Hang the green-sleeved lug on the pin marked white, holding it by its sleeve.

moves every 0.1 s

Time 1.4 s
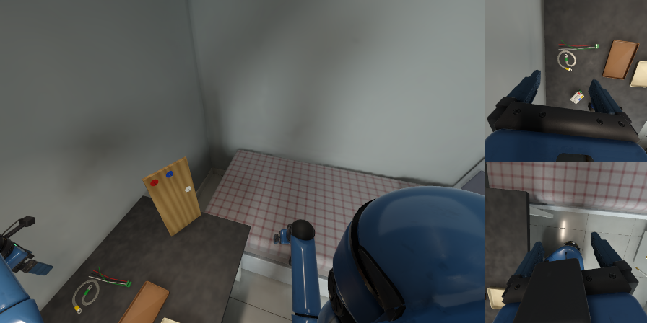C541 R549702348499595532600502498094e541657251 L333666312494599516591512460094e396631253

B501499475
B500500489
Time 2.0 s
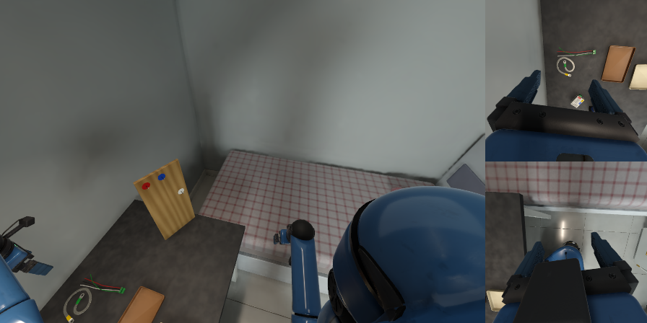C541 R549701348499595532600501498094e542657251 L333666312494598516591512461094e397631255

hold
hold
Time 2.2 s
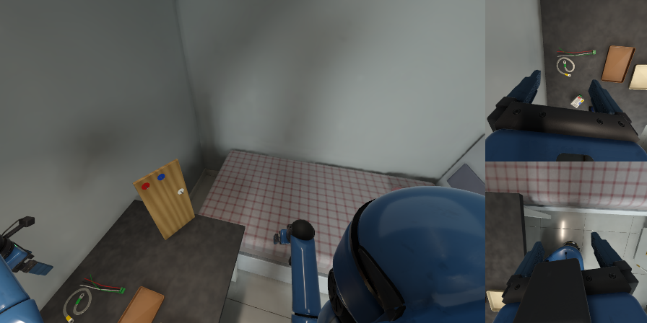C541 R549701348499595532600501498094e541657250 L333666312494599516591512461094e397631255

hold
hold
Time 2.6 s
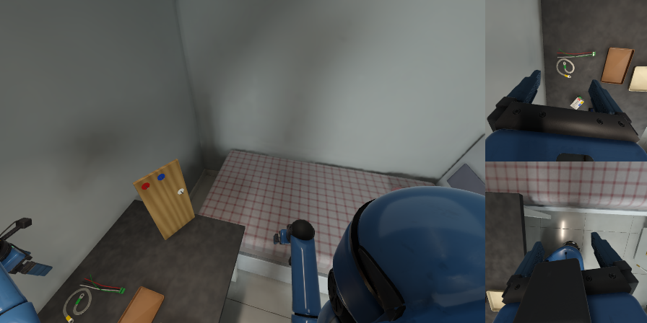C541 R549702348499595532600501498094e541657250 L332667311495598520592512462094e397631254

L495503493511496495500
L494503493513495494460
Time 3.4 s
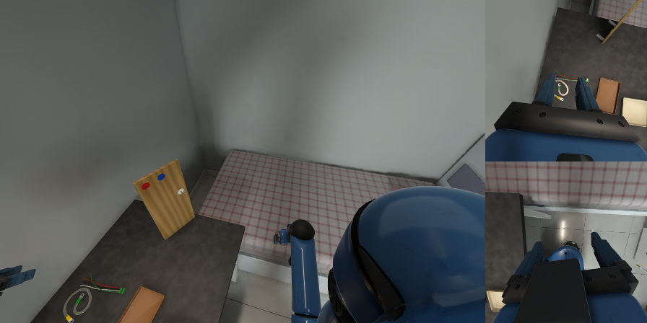C541 R549702348499595532600501498094e541657251 L327668306507579561598505482039e395637239

L493501493515495494500
L493501492514495494500
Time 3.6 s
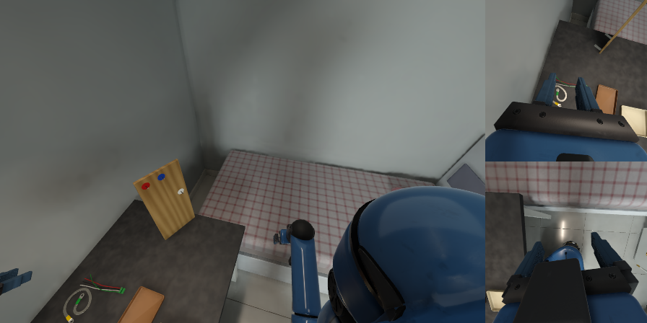C541 R549702348499595532600501498094e541657251 L326669304508571570599502486039e395638235

L493502491510496496500
L493503491506498498500
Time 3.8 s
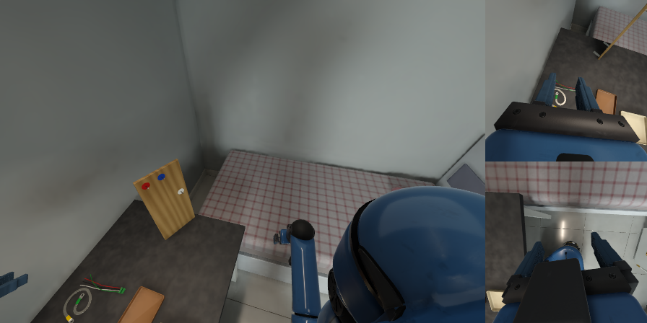C541 R549701348499595532600501498094e541657251 L324669303508567574599501489039e395638233

L496502495
L499500498
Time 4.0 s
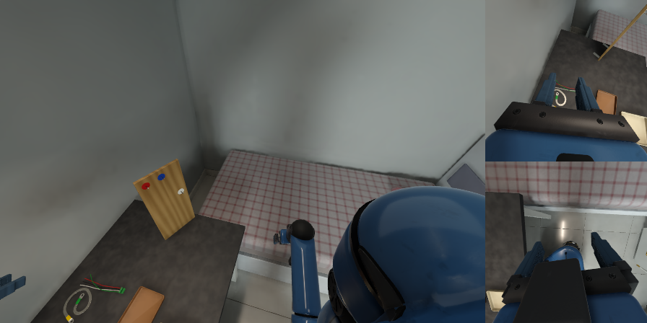C541 R549701348499595532600501498094e541657251 L323670301508565576599500489039e394638232

hold
hold
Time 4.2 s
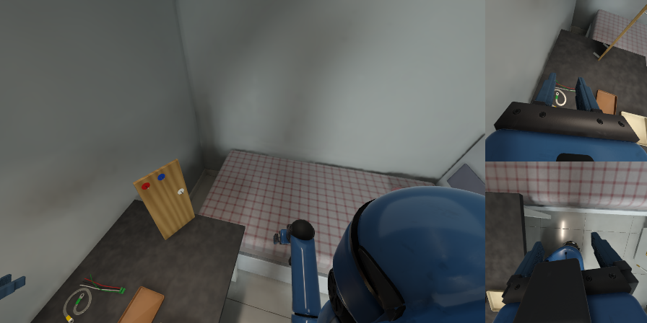C541 R549702348499595532600501498094e541657251 L323670301508565576599500489039e394638232

L500500500
R500502500 L500502500
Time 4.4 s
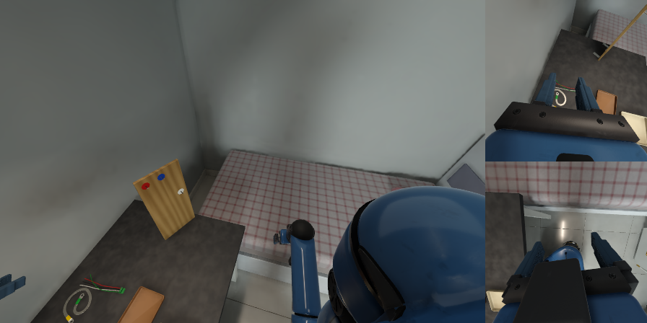C541 R549702348499595532600501498094e541657251 L323670301508565576599500489039e394638232

R500506500e500506500 L500506500e500506500
R500510499e500512500 L500511500e500512500
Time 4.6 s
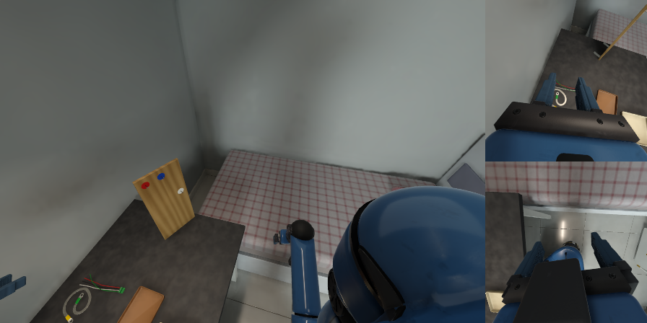C541 R549702348499595532600501498094e541656251 L323670301508565576599500489039e394637232

R500514500e500516500 L500514500e500516500
R500517500e500518500 L500517500e500518500
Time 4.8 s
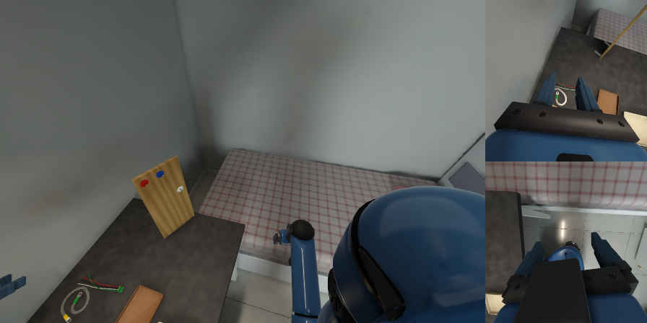C541 R549702348499595532600501498094e541656251 L323670301508565576599500489039e394637232

R500521500e500520500 L500521500e500520500
R500525500e500520499 L500525500e500521500
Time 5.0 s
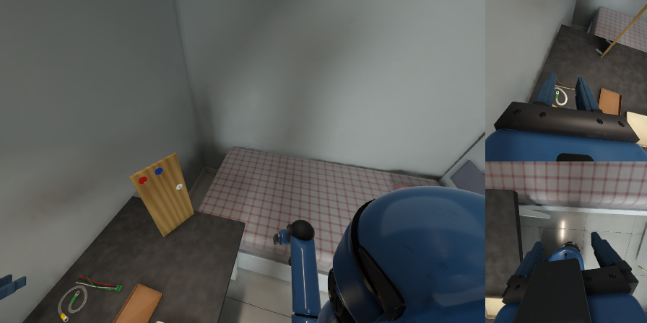C541 R549702348499595532600501498094e541656250 L323671301508565576599500489039e394637232

R500524500e500520499 L500524500e500520500
R500520500e500520500 L500520500e500520500
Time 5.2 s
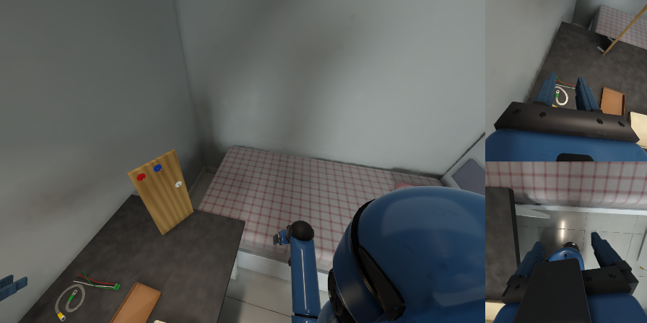C541 R549703348499595532600501498094e541656250 L323672301508565576599500489039e394637232

R500520500e500520500 L500520500e500520500
R501521500e500520500 L500520500e500520500
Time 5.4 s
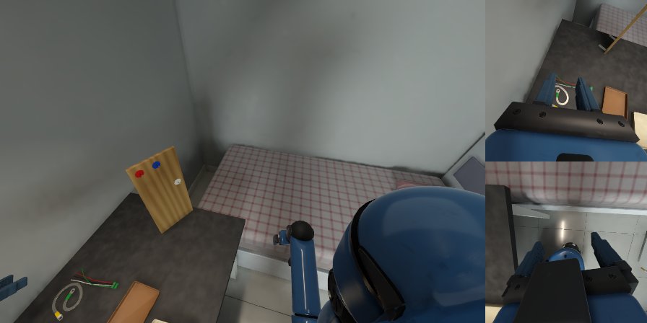C541 R549703348499595532600501498094e541656250 L323672301508565576599500489039e394637232

R501519500e500520500 L501519500e500520500
R500519500e500520500 L501519500e500520500
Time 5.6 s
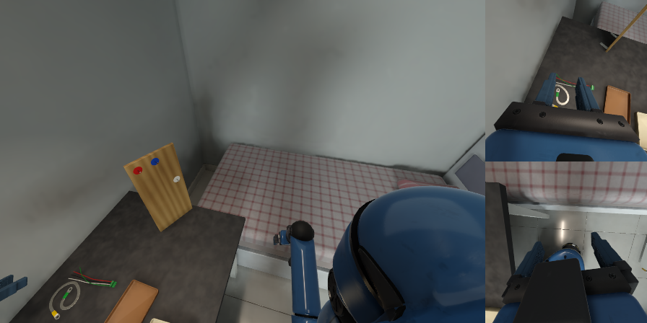C541 R549703348499595532600501498094e541656250 L323672301508565576599500489039e394637232

R500519500e500520500 L500519499e500520500
R500520499e500520500 L500520499e500520500
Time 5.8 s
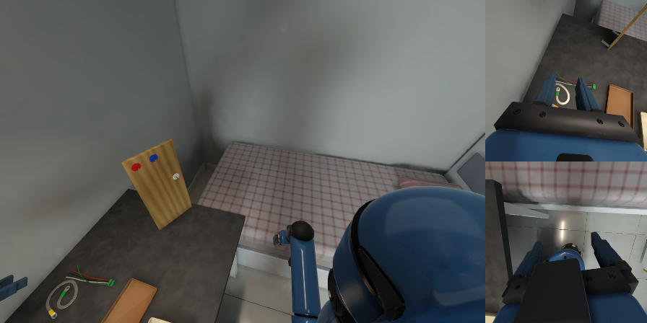C541 R549703348499595532600501498094e541656250 L323672301508565576599500489039e394637232

R500519500e500520500 L500519500e500520500
R500518500e500520500 L500518500e500520500
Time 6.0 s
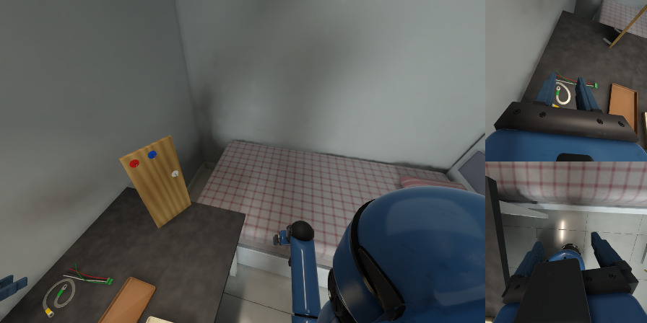C541 R549703348499595532600501498094e541657250 L323672301508565576599500489039e394638232

R500519500e500520500 L500519500e500520500
R500520500e500520500 L500520500e500520500
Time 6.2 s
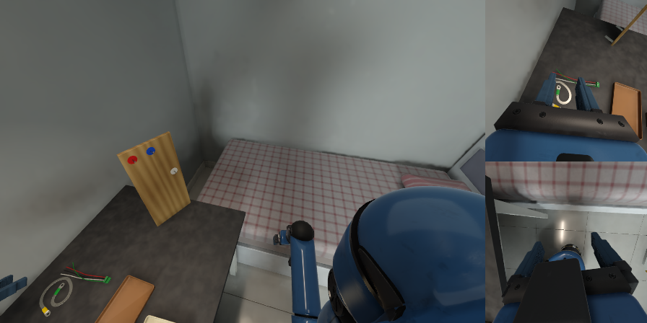C541 R549703348499595532600501498094e541657250 L323671301508565576599500489039e394638232

R500521500e500520500 L500521500e500520500
R500519500e500520500 L500519500e500520500
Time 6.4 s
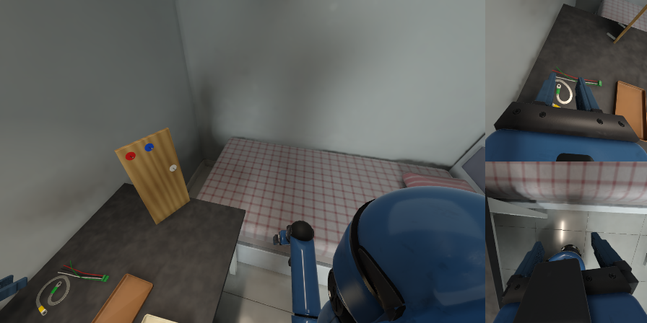C541 R549703348499595532600501498094e541656250 L323672301508565576599500489039e394637232

R500519500e500520500 L500519500e500520500
R500520500e500520500 L500520500e500520500
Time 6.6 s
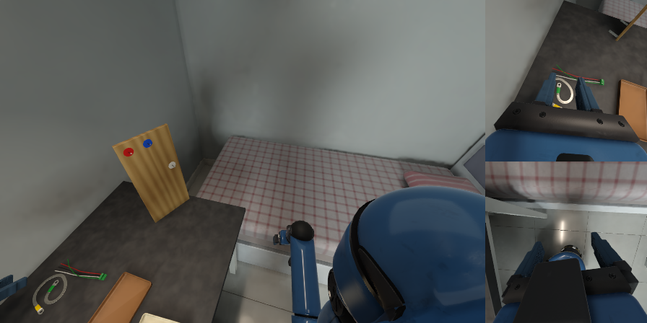C541 R549703348499595532600501498094e541656250 L323672301508565576599500489039e394637232

R500521500e500520500 L500520500e500520500
R500520500e500520500 L500519500e500520500
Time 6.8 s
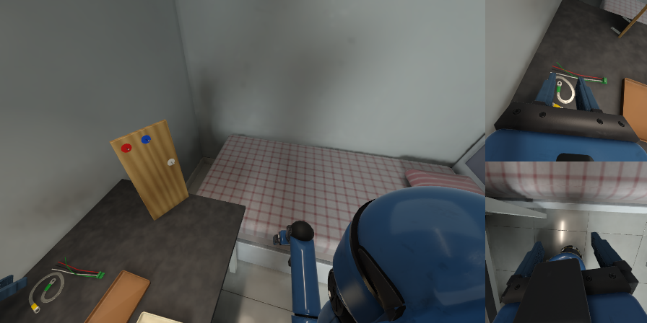C541 R549703348499595532600501498094e541657250 L323672301508565576599500489039e394638232

R500518500e500520500 L500518500e500520500
R500518500e500520500 L500519500e500520500
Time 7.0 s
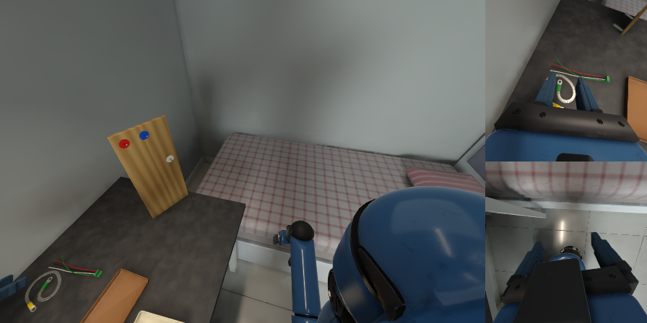C541 R549703348499595532600501498094e541656250 L323671301508565576599500489039e394637232

R501520500e500520500 L500520500e500520500
R501520500e500520500 L501520500e500520500
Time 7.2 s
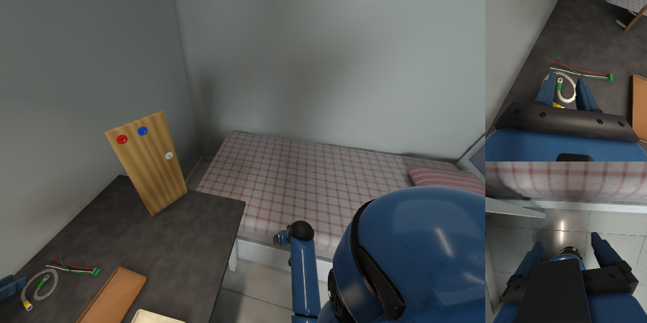C541 R549703348499595532600501498094e541657250 L323671301508565576599500489039e394638232

R500519500e500520500 L501519500e500520500
R500518500e500520500 L500518500e500520500
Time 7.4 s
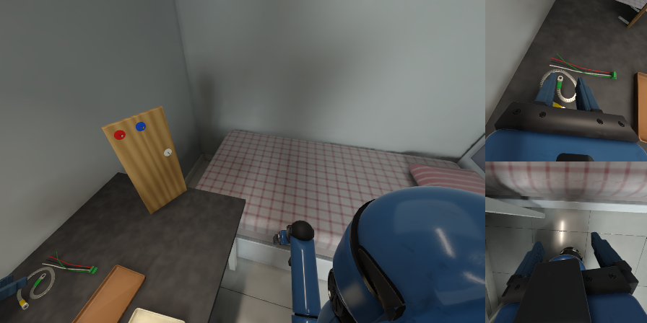C541 R549703348499595532600501498094e541657250 L323671301508565576599500489039e394638232

R500516500e500520500 L500516499e500520500
R500512500e500518500 L500512499e500517500
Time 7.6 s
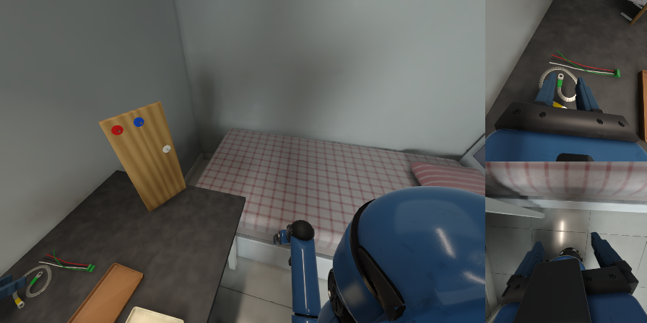C541 R549702348499595532600501498094e541656250 L323670301508565576599500489039e394637232

R500507499e500511500 L500507500e500510500
hold
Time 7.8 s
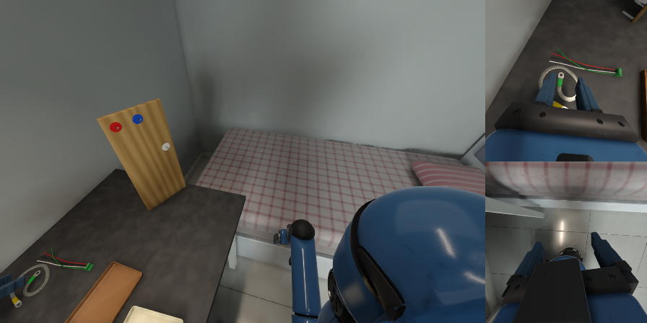C541 R549701348499595532600501498094e541657250 L323669301508565576599500489039e394638232

R500501500
hold
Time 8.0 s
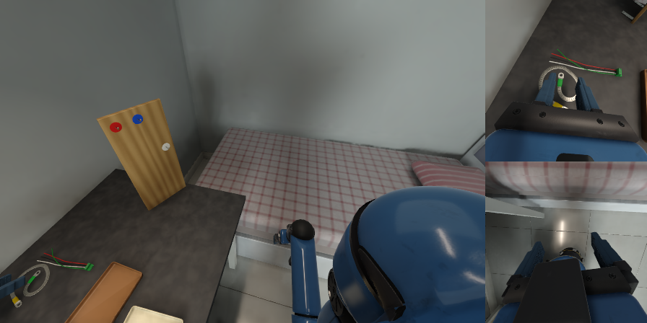C541 R549701348499595532600501498094e541657251 L323669301508565576599500489039e394638232

L500501500
hold
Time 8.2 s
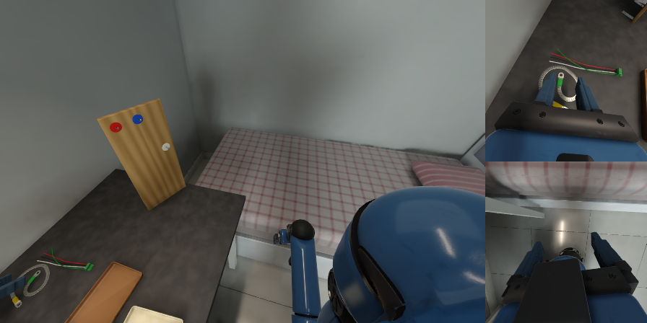C541 R549701348499595532600501498094e541657251 L323670301508565576599500489039e394638232

L500501500500500500486
L499507505
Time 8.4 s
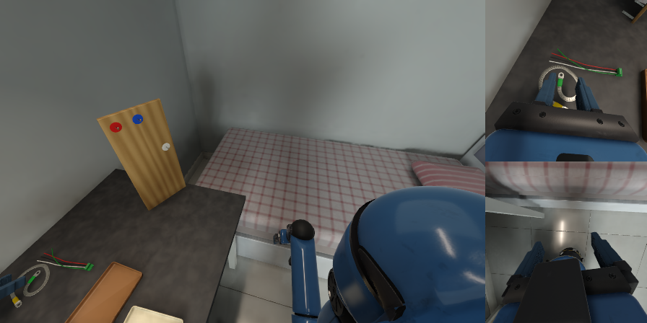C541 R549701348499595532600501498094e541657251 L323670301508565576599500489039e394638232

L497514511
L496518513
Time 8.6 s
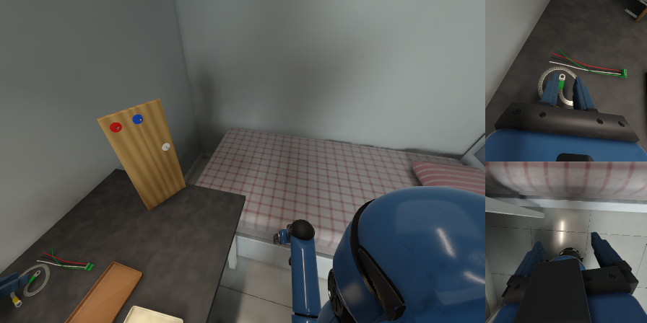C541 R549701348499595532600501498094e541657251 L322674304509565576599500489025e393637233

L496519512500500500500
L498517508
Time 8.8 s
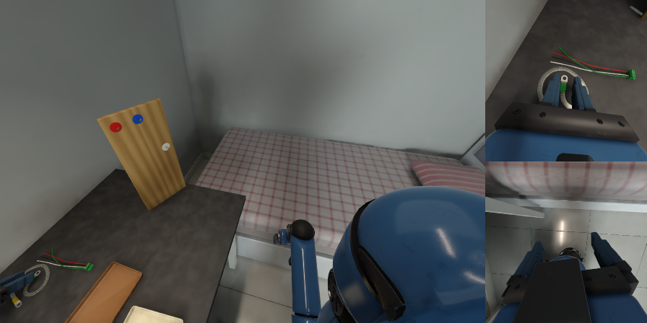C541 R549702348499595532600501498094e541657250 L322678307509565576599500488025e392635235

L499513503500500500500
L500510501
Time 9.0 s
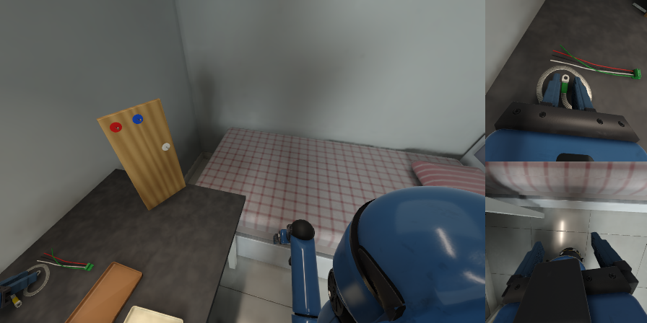C541 R549702348499595532600501498094e541657251 L322681307509565576599500488025e391635235

L500508500
L500505500
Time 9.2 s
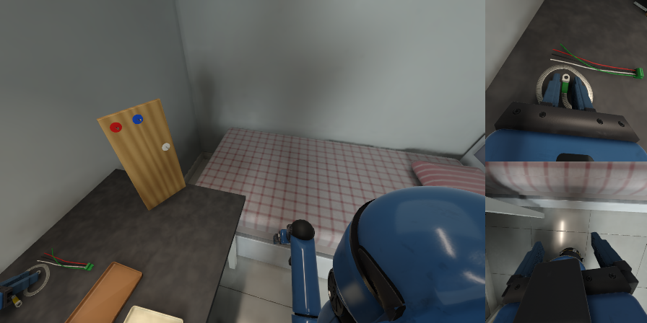C541 R549702348499595532600502498094e541657251 L321682308509564576599500488025e390634236

hold
hold
L500504499499500500475
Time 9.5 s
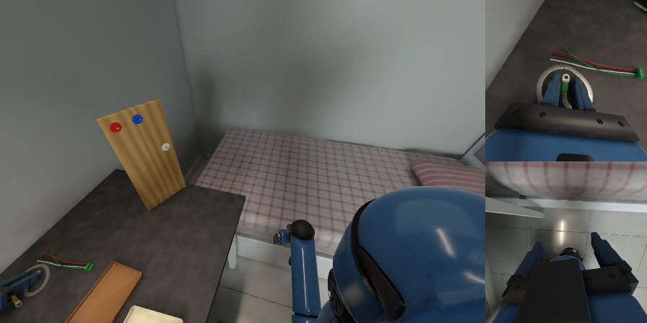C541 R549702348499595532600502498094e541657251 L321682308509564576599500488025e390634236

hold
hold
hold
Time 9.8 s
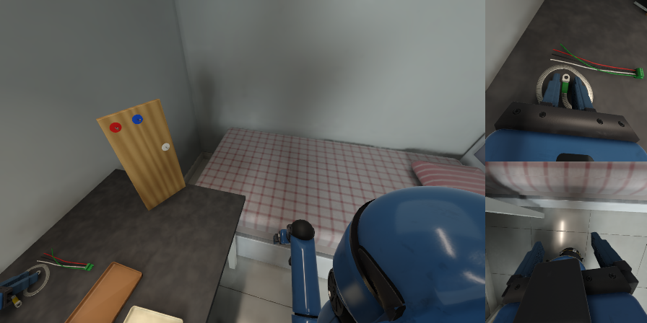C541 R549702348499595532600502498094e541657251 L321682307509564576599500488025e390634236

hold
L500504500
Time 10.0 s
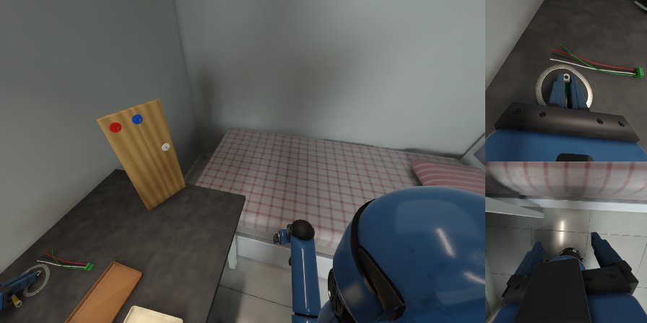C541 R549702348499595532600502498094e541657251 L321682307509565576599500488012e390635236

hold
hold
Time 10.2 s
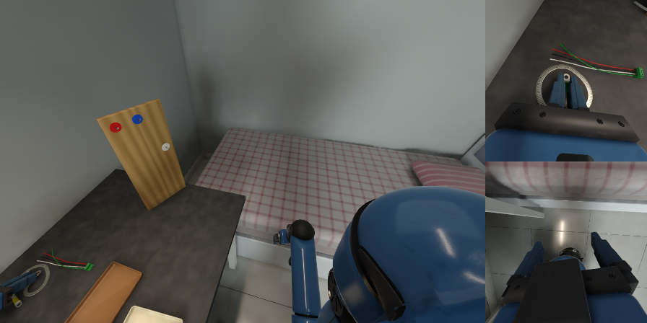C541 R549702348499595532600502498094e541657251 L321682307509564576599500488011e390634236

hold
L499493501501500503500
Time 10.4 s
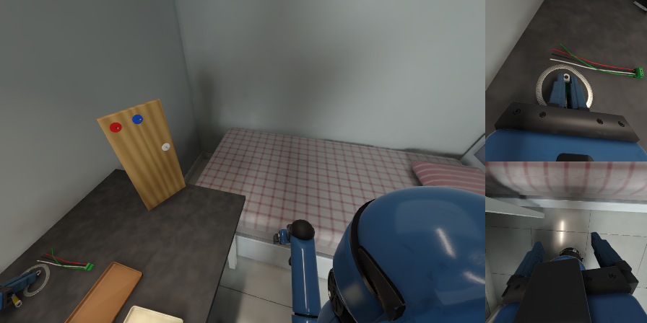C541 R549702348499595532600502498094e541657251 L321682307509564576599500488011e390634236

L499481501503499507500
L499464502504499509500
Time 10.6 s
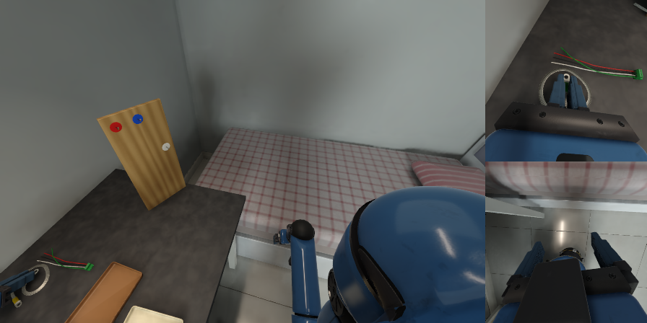C541 R549702348499595532600501498094e541657250 L321679308507564577599504489011e393637235

L500452503505499509500
L502447505505499507500
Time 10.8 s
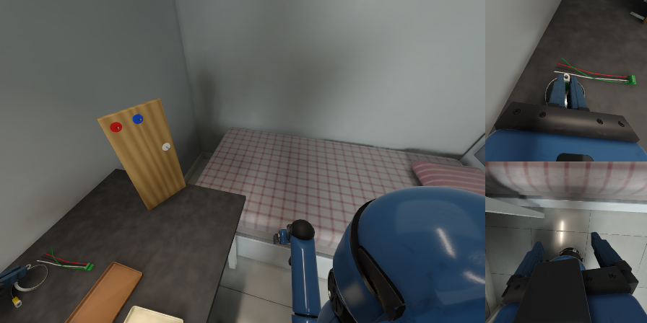C541 R549701348499595532600501498094e541657251 L321667308500561579599513490011e396639234

L503447507505499505500
L503447510504499503500
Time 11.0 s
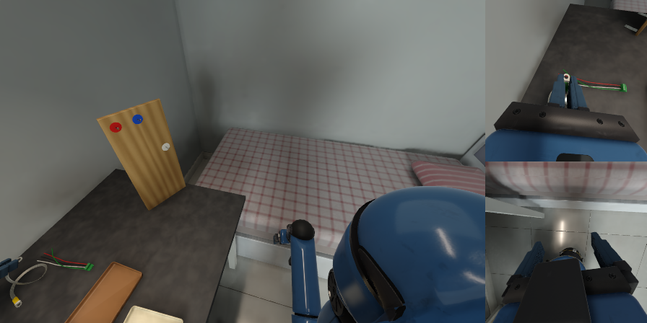C541 R549702348499595532600501498094e541657251 L322656310496558581598518492011e396639234

L505447512504500501500
L507447514
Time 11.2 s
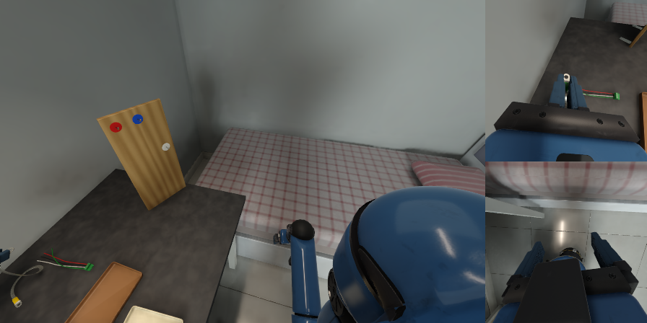C541 R549702348499595532600501498094e541657251 L323644312495556583598519493011e395638236

L508448515502501499500
L509449516502501499500
